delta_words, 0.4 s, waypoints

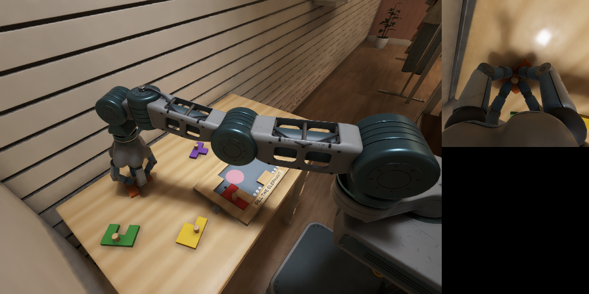R -280 508 438, -13 99 2, 60 9 -79, 25, tips 0 -22 158, 22 0 158, 0 22 157, -23 0 157. Camera 1302, -2 67 75, 100 3 0

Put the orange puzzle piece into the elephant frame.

R right 0 close 15t500508500i492500500m500492500r506500500
